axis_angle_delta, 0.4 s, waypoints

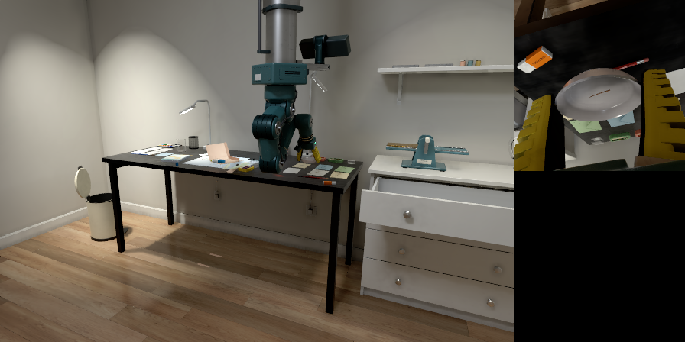R 254 119 872, 37 29 -88, -61 79 0, 76. Base. Camera -735 -1181 1219, 45 86 -24, 88 -47 0

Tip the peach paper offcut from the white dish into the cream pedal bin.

position: 0.0 0.1 0.0; gripper: 6.6
base: -7.4 10.0 -0.1
